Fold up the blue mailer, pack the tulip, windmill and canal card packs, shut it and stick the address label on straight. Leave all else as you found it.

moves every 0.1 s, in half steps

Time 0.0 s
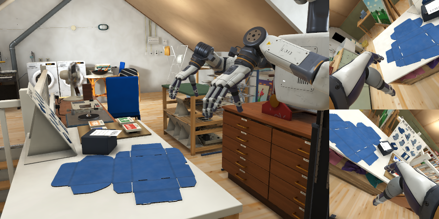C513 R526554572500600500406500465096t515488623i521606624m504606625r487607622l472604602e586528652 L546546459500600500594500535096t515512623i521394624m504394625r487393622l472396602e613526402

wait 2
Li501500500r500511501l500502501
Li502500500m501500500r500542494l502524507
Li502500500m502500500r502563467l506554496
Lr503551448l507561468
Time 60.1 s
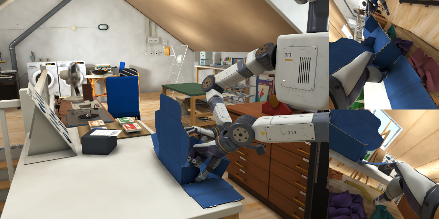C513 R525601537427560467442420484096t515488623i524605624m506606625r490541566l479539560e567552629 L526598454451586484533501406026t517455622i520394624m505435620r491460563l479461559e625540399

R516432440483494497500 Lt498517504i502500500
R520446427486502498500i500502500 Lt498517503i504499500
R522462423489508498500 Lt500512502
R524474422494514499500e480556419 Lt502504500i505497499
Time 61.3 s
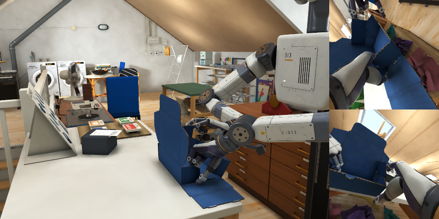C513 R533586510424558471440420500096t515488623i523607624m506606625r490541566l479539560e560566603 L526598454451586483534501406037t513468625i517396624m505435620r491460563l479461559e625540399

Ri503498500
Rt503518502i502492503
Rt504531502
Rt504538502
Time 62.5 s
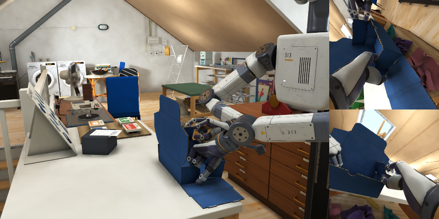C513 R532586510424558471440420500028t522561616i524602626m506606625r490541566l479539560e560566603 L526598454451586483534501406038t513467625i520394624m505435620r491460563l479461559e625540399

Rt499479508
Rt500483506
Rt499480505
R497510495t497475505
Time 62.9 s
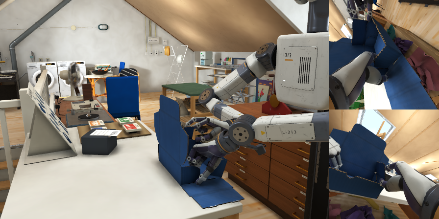C513 R533585510423557471440420500041t520547621i524600626m506606625r490541566l479539560e560566603 L526598454451586483534500406038t513467625i520394624m505435620r491460563l479461559e624540399

R496516491504506509500t496473504
R494522485507508517500t496473504e514528471
R489526484512478504500t497474503
R480524489517438479500
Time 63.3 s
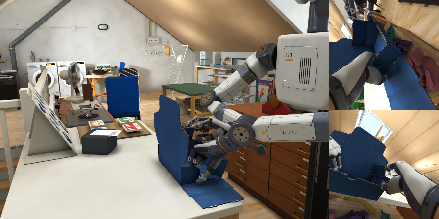C513 R533585508420553472445416497046t514542621i524600626m506606625r490541566l479539560e561567602 L527599454451586483534501406038t512467625i520394624m505435620r491460563l479461559e624540399

R475520496527428459500
R479514495536440450500t506512501 Li502501500
R483506490542454449500t503526498i501496501 Lt505496499i504501500
R489500488546468451500t503520499i500497501 Li505500500
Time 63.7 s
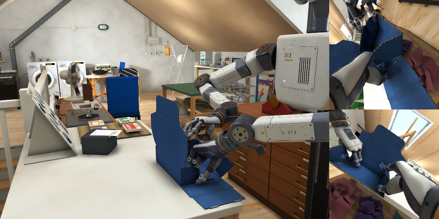C513 R531588506457581460432442455053t518535625i524601626m506606625r490541566l479539560e555547617 L527599454452586483534500406039t511468625i520394624m505435620r491460564l479461559e625540399

R491498487551482457500t501506500 Lt505495499i505506502
R490500485555488457500t498495502i502497501e439410445 Li505508503
R486492488553490453500i503497501 Lt504497500
R483484493552494449500t495498500i504498501e455418436
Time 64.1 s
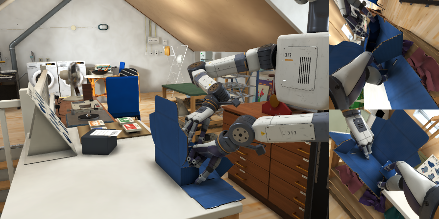C513 R531587505481597483427475437054t522536626i523602625m506608625r490541566l479539560e545530609 L526599454451586484534501406036t513466624i521395625m505435620r491460564l479461559e624540399

R482482498549488451500t494502499i503500500e470448443
R476492504542464463500m501498501e482466464 Li499498499
R471500511534442479500t499506499 Li498497499
R470504513522430497500t499501500 Li497497499
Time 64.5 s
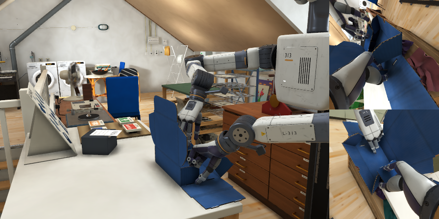C513 R528582506507599514441516421051t517537626i526601626m506606625r490541566l479539560e540521602 L526599454451586484534501406035t512465624i521394624m505435620r491460564l479461559e625540399

R472508515514426510500 Li497502500
R470512513505424518500t499498500 Li499502500
R468516513495424521500 Lt504499500i501500500
R465518512482424520500
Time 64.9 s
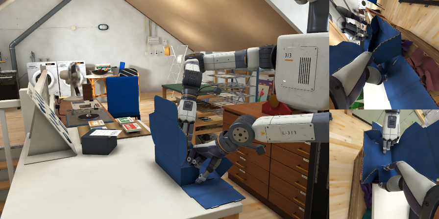C513 R523583508488598517487515402051t517537626i527601626m506605625r490541566l479539560e541521604 L526599454451586483534501406035t512465624i519395624m505435620r491460564l479461559e624540399

R466522511474430516500
R466526511466438507500
R469530507463448499500
R477534506468466496500e524566520
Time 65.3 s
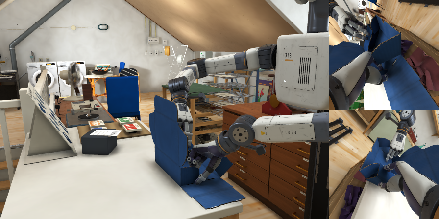C513 R517586509479597491526497403052t517537626i526603625m506606625r490541566l479539560e545528612 L526599454451586483534501406035t512465624i520394624m505435620r491460564l479461559e624540399

R488538504474484494500
R497540502484496494500
R497538500492498496500
R499528498
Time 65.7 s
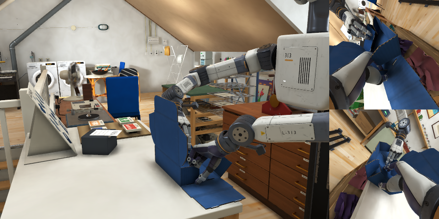C513 R516591508484595472536479409052t517537626i526603625m506606625r490541566l479539560e548537613 L526599454451586483534500406036t512465624i520394624m505435620r491460564l479461559e624540399

hold
hold
hold
Lt507483495i502502501
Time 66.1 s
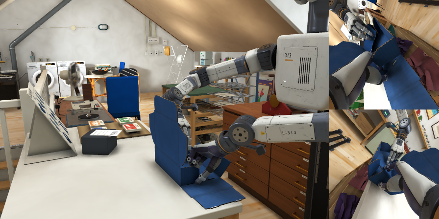C513 R516593508485595472537479409052t517537626i526603625m506606625r490541566l479539560e549538613 L526599454451586483534500406035t512465624i520394624m505435620r491460564l479461559e624540399

Lt507480494i503506502
Lt507482495i503508503
Lt504492498i504509503
hold
